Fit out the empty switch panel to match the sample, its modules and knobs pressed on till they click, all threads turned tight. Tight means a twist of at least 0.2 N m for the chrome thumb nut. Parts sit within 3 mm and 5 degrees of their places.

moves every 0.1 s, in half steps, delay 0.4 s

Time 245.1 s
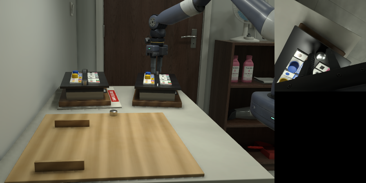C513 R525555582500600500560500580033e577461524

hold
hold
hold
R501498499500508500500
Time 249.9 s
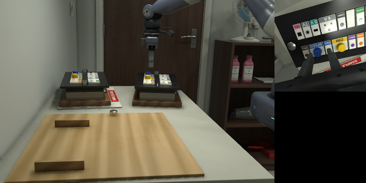C513 R516545560500600500506500400037e576451512

R466504411499424501500
R464502412499424501500
R466502413499426501500
R466504411500426500500
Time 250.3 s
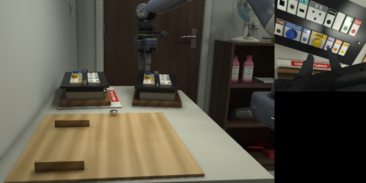C513 R509546542500600500554500416037e572447502

R466502411500426500500
R464502412499426501500
R464502412499424501500
R466502413500424500500
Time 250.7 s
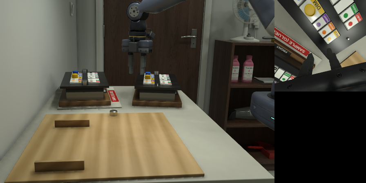C513 R500547520500600500594500465037e569447493

R464502412500426500500
R464504412499426501500
R468512416499428501500
R471530422499434501500
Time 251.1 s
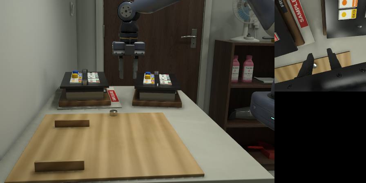C513 R492548501500600500598500522037e565448484

R477544442500450500500
R489550472500474500500
R499538493
R503516500
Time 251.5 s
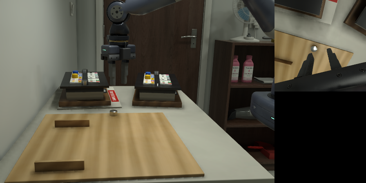C513 R484550482500600500572500570037e560451475

R501502501
hold
hold
hold
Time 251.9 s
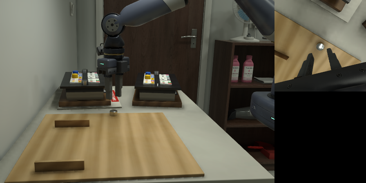C513 R482559476500600500558500581037e555457472

hold
R503498503
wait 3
R501518501
R499538501
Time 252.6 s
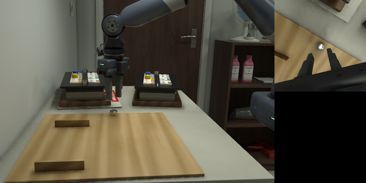C513 R482559476500600500559500581037e555457472

R501548501
R501546501
R501538501
R500528500
R501514499
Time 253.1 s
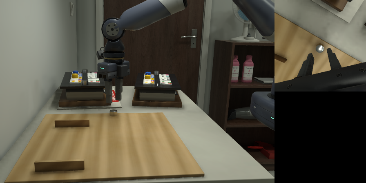C513 R482562477500600500559500581037e553459472

R503504500
hold
hold
R501498501500500500477
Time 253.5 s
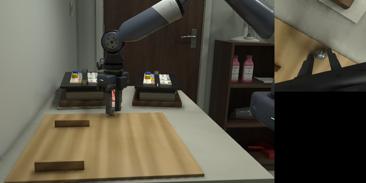C513 R481572477500600500559500581037e550464472

hold
hold
hold
hold
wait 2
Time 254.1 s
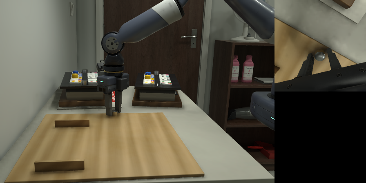C513 R481573477500600500559500581037e550464472

hold
R501494499
R501474499
R501446501
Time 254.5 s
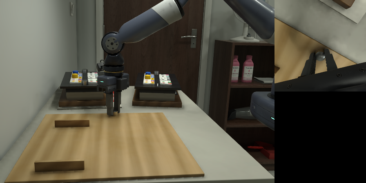C513 R481573477500600500559500581025e550464472

R503412503499498501500
R506392506500492500500
R515394513500472500500
R524412521500448500500
R531450529500434500500
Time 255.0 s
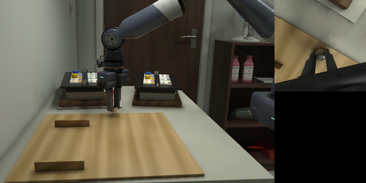C513 R481567477500600500559500581025e552461472

R534484532500428500500
R535500533500426500500
R535500533500424500500
R535500536500424500500
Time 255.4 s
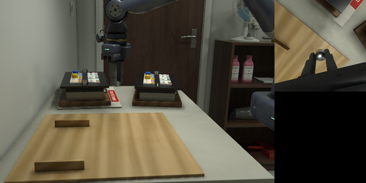C513 R484546479500600500540500592025e561450473

R534500534500424500500
R535500533500424500500
R536500532501424501500
R535500533501424501500
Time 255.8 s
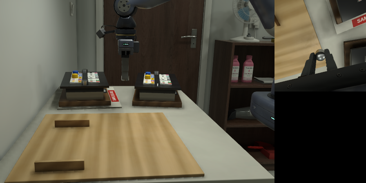C513 R490544485500600500493500600025e566445476

R535500533500424500500
R534500534500426500500
R535500533500424500500
R535500533500424500500
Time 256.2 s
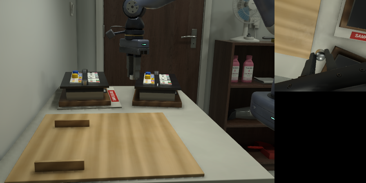C513 R498545494500600500435500576025e570442479

R534500532501426501500
R534500532501426501500
R534500532500424500500
R534500534500424500500
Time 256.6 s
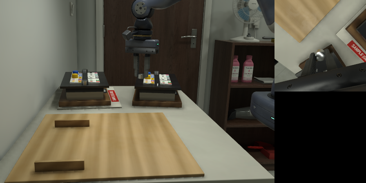C513 R506545501500600500404500529025e574439482

R535502533500424500500
R534502532500426500500
R531506529500432500500
R522522520500452500500
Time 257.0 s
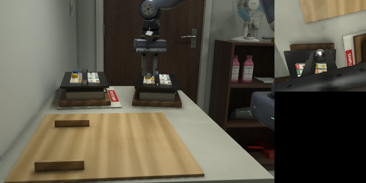C513 R512545508500600500404500473025e578437485

R513536510500476500500
R504526504501490501500
hold
R501500499500500500500
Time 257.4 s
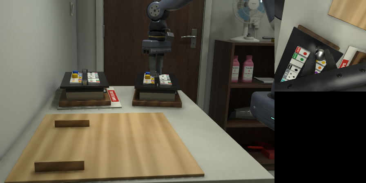C513 R519546514500600500427500431025e581435488

hold
hold
R501502499
R503506497
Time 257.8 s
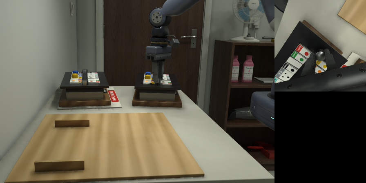C513 R521551516500600500440500420025e580437490

R503510497
R501510499
R501510499
R501508499
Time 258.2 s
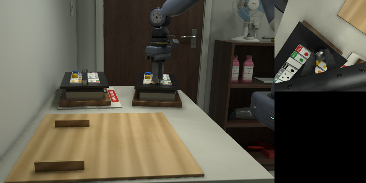C513 R521552516500600500440500420025e579437490

hold
R501506501
hold
hold
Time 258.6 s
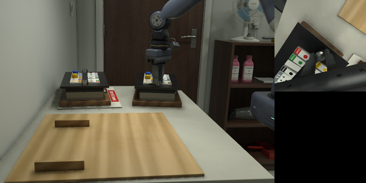C513 R521554516500600500440500420025e578438490

R501506501500550500500
R501506501500600500500
R501506501500618500500
R501506501500620500500
R501506501500622500500
R501506501500622500500
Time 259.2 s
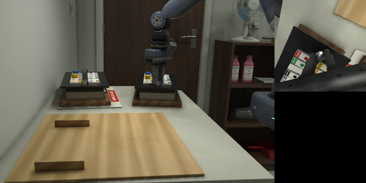C513 R521554516500600500422500437025e578438490

R501506501500620500500
R501504501499620499500
R504504501499620499500
R504504501500620500500
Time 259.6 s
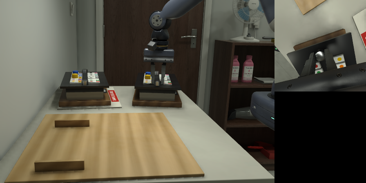C513 R521554515500600500402500521025e578438490

R504504501499622499500
R504504501499622499500
R503504500499622499500
R503504500499620499500
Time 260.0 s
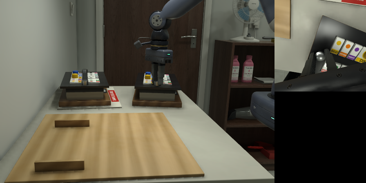C513 R521554516499600500454500589025e578438490

R503504500499622499500
R503504500499622499500
R503504500499620499500
R503504500499620499500
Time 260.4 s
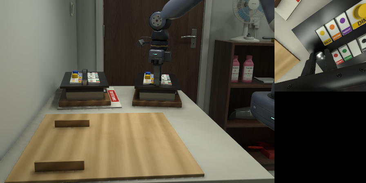C513 R521554516499600500542500591025e578438490

R503504500499620499500
R501504499500620500500
R501504499500620500500
R501504499499620499500
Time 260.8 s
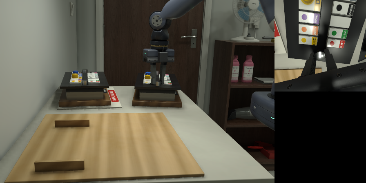C513 R521554516500600500597500524025e578438490

R500504500499620499500
R500504500500622500500
R500504500500622500500
R500504500499614499500
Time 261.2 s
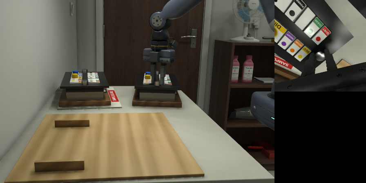C513 R521554516500600500580500440025e578438490

R500504500500572500500
R500504500500528500500
hold
hold
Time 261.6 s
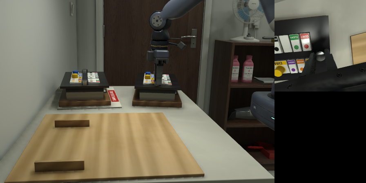C513 R521554516500600500503500400025e578438490

R499504501500500500510
R499504501500500500508
hold
hold
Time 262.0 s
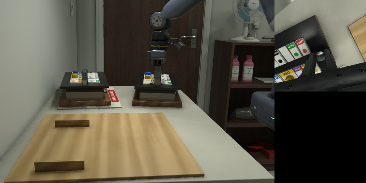C513 R521554516500600500481500402025e578438490

R503498500500492500500
R503498500500450500500
R503498500499406501500
R501498499499384501500
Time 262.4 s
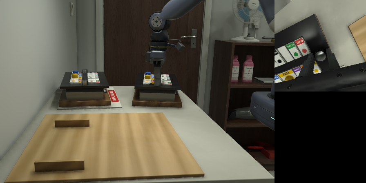C513 R521555516500600500481500402033e578438490

R500500500500380500500
R500500500501380501500
R500500500501382501500
R503498500500382500500
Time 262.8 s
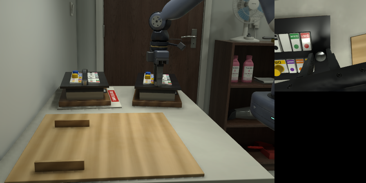C513 R521555516500600500528500404033e578438490

R503498500500382500500
R503498500499380501500
R500500500499380501500
R500500500500380500500
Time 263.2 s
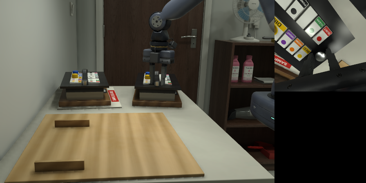C513 R521555516500600500593500462033e578438490

R501500499500382500500
R503498500500380500500
R501498501501382501500
R500498500501380501500
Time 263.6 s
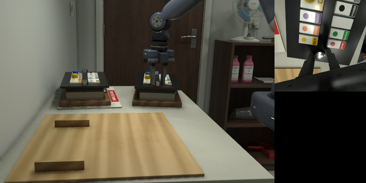C513 R521555516500600500587501549033e578438490

R501500499500380500500
R501500499500380500500
R501500501500382500500
R501498501500382500500
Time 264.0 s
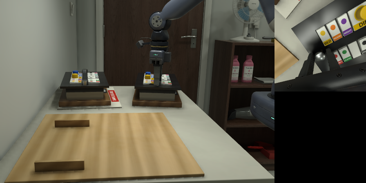C513 R521555516500600500516500599033e578438490

R500498500499382501500
R501498499499380501500
R503500500501380501500
R503500500501380501500
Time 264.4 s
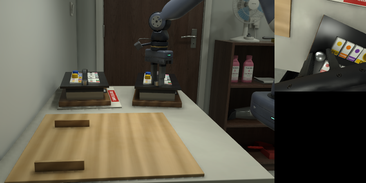C513 R521555516500600500433500574033e578438490

R500498500500382500500
R500498500500382500500
R501500499499388501500
R503500500499430501500
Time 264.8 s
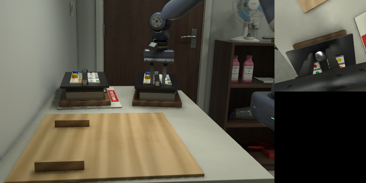C513 R521555516500600500400500494033e578438490

R501498501501474501500
hold
R501498499500500500500
hold
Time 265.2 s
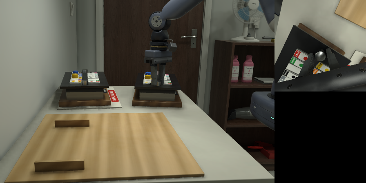C513 R521555516500600499437500423033e578438490

R500500500500500500481
hold
hold
hold
R503500500500508500500
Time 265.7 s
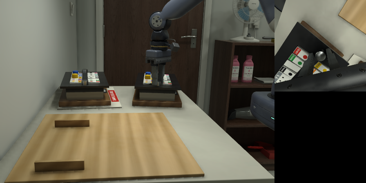C513 R521555516500600500441500420033e578438490

R503500500500550500500
R503500500500596500500
R503500500500616500500
R503500500499618499500
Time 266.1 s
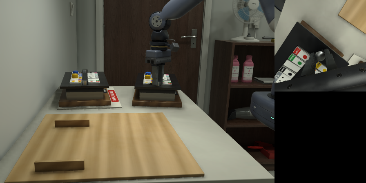C513 R521555516500600500441500420025e578438490

R503500500499618499500
R501500499500620500500
R500500500500620500500
R500500500499620499500
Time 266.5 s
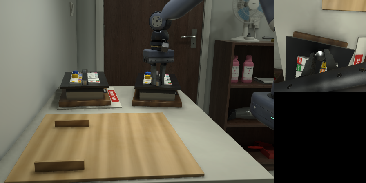C513 R521555516500600500406500467025e578438490

R500500500499620499500
R500500500499620499500
R500500500499618499500
R500500500499620499500
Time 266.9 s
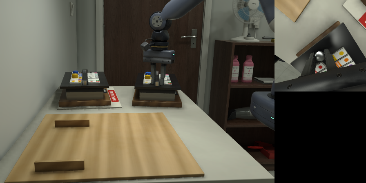C513 R521555516499600500409499542025e578438490

R500500500500620500500
R500500500500620500500
R501500501500620500500
R501500501500620500500
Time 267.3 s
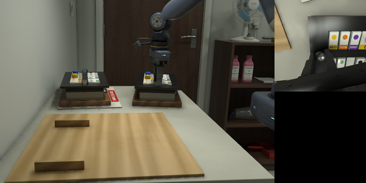C513 R521555516500600500488500599025e578438490

R501500501500620500500
R501500501500618500500
R501500501500620500500
R501500501500618500500
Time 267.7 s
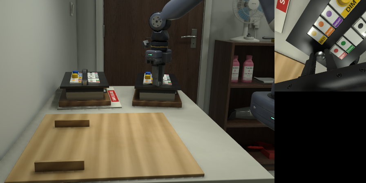C513 R521555516500600500570500572025e578438490

R501500501499620499500
R501500501499618499500
R501500501500618500500
R501500501500620500500
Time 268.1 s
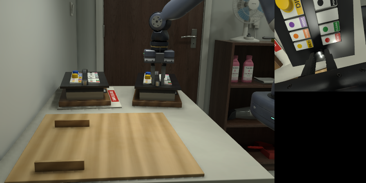C513 R521555516500600500600500490025e578438490

R501500501499618499500
R501500501499612499500
R503498500499570499500
R503498500500526500500
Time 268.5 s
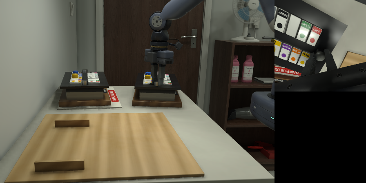C513 R521555516499600500554500416025e578438490

hold
hold
R503498500500500500510
R503498500500500500509
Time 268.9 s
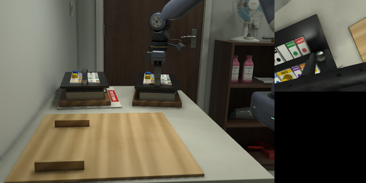C513 R521555516500600500483500401025e578438490

hold
hold
R500500500500492500500
R500500500500450500500
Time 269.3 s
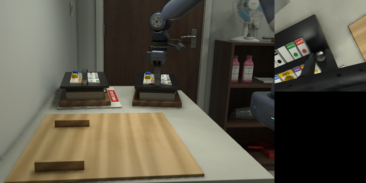C513 R521555516500600500481500402032e578438490

R500500500500406500500
R503498500500386500500
R503498500500382500500
R500498500499380501500
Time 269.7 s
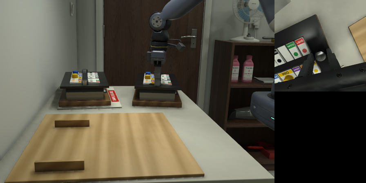C513 R521555516500600500489500401034e578438490

R500500500499380501500
R501500501501380501500
R503498500501380501500
R501498499500380500500
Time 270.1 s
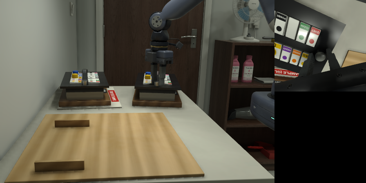C513 R521555516500600500567500426034e578438490

R501498499500382500500
R500500500500380500500
R501500501500380500500
R501498501500382500500
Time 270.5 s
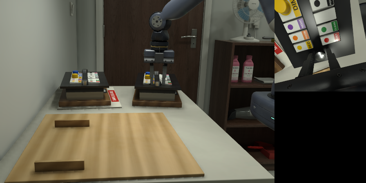C513 R521555516500600500600500506034e578438490

R501498499499380501500
R501498499499382501500
R501500501501382501500
R501500501501382501500
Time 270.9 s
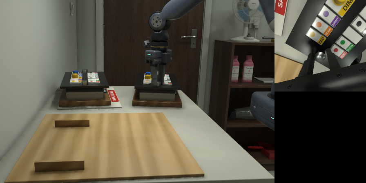C513 R521555516500600500566500575034e578438490

R501498499500380500500
R501498499500380500500
R500498500500380500500
R501500501501382501500
